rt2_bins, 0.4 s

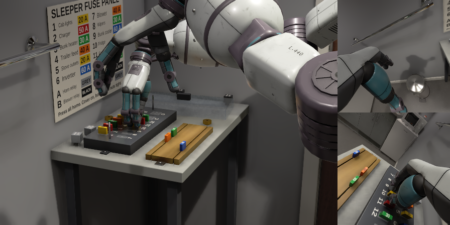R 714 -433 875, 5 4 -100, 37 93 6, 5, tips 21 46 153, 33 72 155, 10 71 155. L 681 5 1101, 0 0 -100, -100 0 0, 119, tips 21 13 152, 30 -130 154, 6 -130 154. Base. Camera 625 1117 1408, 0 -95 -31, -100 1 -1

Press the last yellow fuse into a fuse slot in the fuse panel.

0 128 128 129 128 128 128 211 128 121 128 129 131 128 128 132 127 128 128 128 128 128 128 0 128 128 128 128 128 128 128 128 128 128 128 128
